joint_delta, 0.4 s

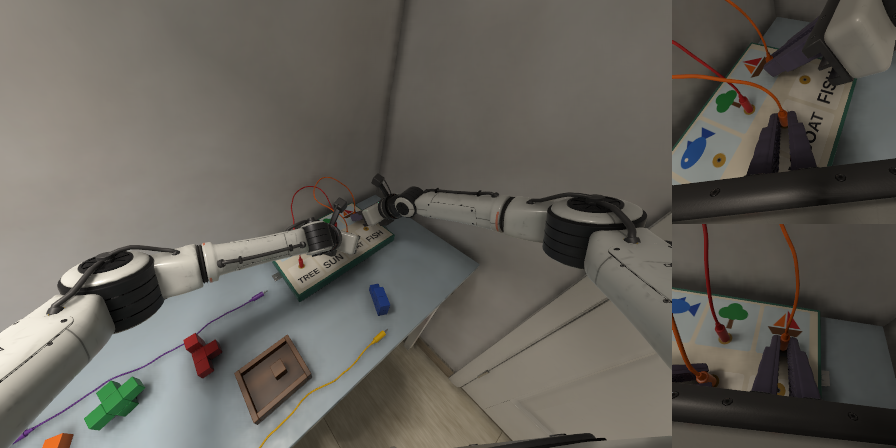R joints 76 30 -104 61 84 -20 7, 723 -158 51, 63 35 -69, 50 -87 1, 11. L joints 69 5 -95 69 34 -44 57, 627 -105 52, 62 -36 -70, -50 -86 0, 12. Torso joints 357. Base. Camera 149 -10 571, 72 -10 -69, -13 -99 0

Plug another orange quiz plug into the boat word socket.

R502498502498508487493514 L503500502499518497489510 B500500500
